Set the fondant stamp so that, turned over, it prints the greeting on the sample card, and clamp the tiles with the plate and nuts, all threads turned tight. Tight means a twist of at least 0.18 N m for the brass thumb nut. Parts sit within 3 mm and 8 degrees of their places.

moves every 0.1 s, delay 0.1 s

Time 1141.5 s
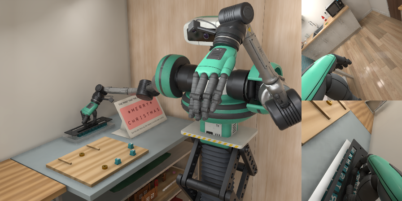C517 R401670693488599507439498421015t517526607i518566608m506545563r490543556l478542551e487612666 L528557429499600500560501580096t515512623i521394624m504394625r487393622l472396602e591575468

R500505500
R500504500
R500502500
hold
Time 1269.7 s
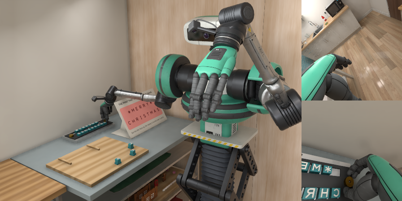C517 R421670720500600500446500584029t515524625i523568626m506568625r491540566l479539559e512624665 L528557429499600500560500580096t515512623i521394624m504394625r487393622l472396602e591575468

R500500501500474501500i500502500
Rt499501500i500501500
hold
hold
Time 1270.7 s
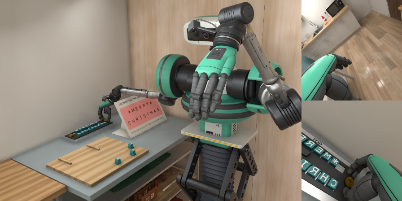C517 R420671720500600500418500557033t515523624i524571625m506570625r491540566l479539560e516620668 L528557429499600500560501580096t515512623i521394624m504394625r487393622l472396602e591575468

R500488500
R500485500t500501500
R500486500
R500488500
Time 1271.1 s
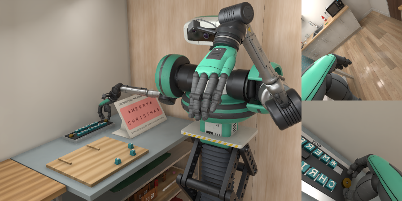C517 R420667720500600500418500557033t515522624i524570625m506570625r491540566l479539560e517619669 L528557429499600500560501580096t515512623i521394624m504394625r487393622l472396602e591575468

R500491500
R500495500
hold
hold
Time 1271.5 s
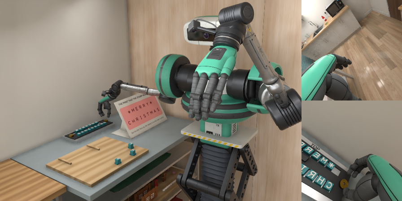C517 R420663720499600500418500557032t515523624i524570625m506570625r491540566l479539560e517618669 L528557429499600500560501580096t515512623i521394624m504394625r487393622l472396602e591575468

R500498500
R500496500e498504497
R500495500e497506496
R500496500e497507496
Re498504498
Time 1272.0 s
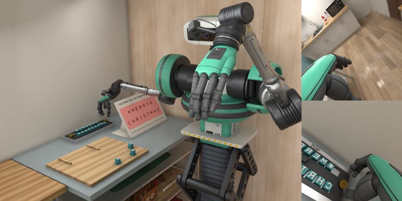C517 R420662720499600500418500557032t515523624i524570625m506570625r491540566l479539560e516619668 L528557429499600500560501580096t515512623i521394624m504394625r487393622l472396602e591575468

hold
hold
hold
hold
R501504500e502498501
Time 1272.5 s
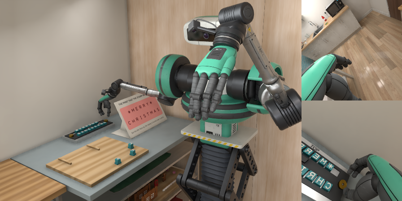C517 R420661720500600500418500557032t515523624i524570625m506570625r491540566l479539560e516620668 L528557429499600500560501580096t515512623i521394624m504394625r487393622l472396602e591575468

R503508500e505495503
R504510501e506494504
R503506501
hold
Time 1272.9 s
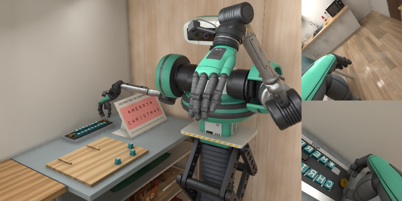C517 R421664720500600500418500557032t515523624i524570625m506570625r491540566l479539560e517619669 L528557429499600500560501580096t515512623i521394624m504394625r487393622l472396602e591575468

R500500500
hold
Rt500501500i500499500m500499500
R499503498
R497507496
